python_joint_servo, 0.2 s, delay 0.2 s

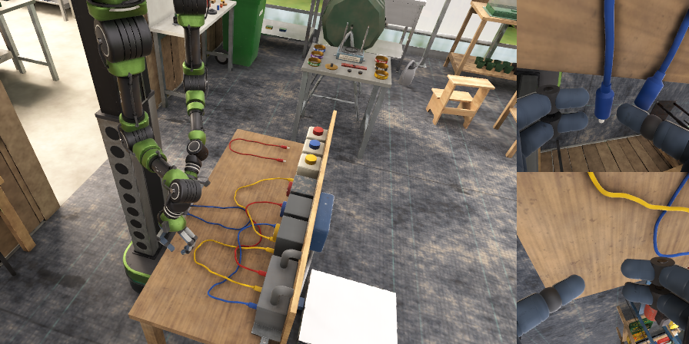R joints 36 -15 113 -28 -109 -36, 300 -453 940, 26 -29 -92, 96 3 26, 30, tips 0 -24 130, 12 23 131, -12 24 131. L joints -66 -14 84 68 -19 111, 184 -163 824, -5 -41 -91, 17 -90 40, 23, tips 0 20 129, 12 -20 130, -12 -19 130. Torso joints 784. Base. Camera 650 -1029 1895, -14 73 -67, 96 26 8
right.servo_j([0.629, -0.262, 1.972, -0.480, -1.895, -0.630])
right.gripper.move(0.030)
right.move_thumb(0.000, -0.024, 0.130)
right.move_index(0.012, 0.023, 0.131)
right.move_middle(-0.012, 0.024, 0.131)
left.servo_j([-1.151, -0.253, 1.468, 1.193, -0.327, 1.939])
left.gripper.move(0.023)
left.move_thumb(0.000, 0.020, 0.129)
left.move_index(0.012, -0.020, 0.130)
left.move_middle(-0.012, -0.019, 0.130)
torso.move(0.784)
base.move(0.000, 0.000, 0.000)

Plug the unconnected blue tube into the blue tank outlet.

left.servo_j([-1.151, -0.220, 1.393, 1.324, -0.313, 1.801])
left.gripper.move(0.013)
left.move_thumb(0.000, 0.016, 0.129)
left.move_index(0.012, -0.016, 0.130)
left.move_middle(-0.012, -0.014, 0.130)
